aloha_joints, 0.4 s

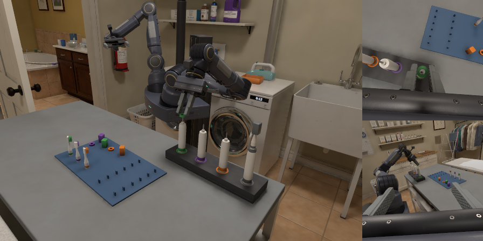R joints 22 2 5 119 59 94 59, 315 -117 334, -5 100 -7, 100 5 -8, 110. L joints 127 74 137 103 89 -92 14, 204 640 195, 43 33 -84, 60 -80 0, 20. Torso joints 521. Base. Camera 508 1372 502, -35 -85 -40, -93 36 3
[2.216, 1.297, 2.386, 1.795, 1.555, -1.611, 0.244, 0.18, 0.383, 0.036, 0.083, 2.077, 1.028, 1.633, 1.038, 1.00, 0.521, 0.000, 0.000, 0.000]

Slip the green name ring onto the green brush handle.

[2.228, 1.357, 2.335, 1.842, 1.509, -1.567, 0.242, 0.00, 0.383, 0.036, 0.083, 2.077, 1.028, 1.633, 1.038, 1.00, 0.521, 0.000, 0.000, 0.000]
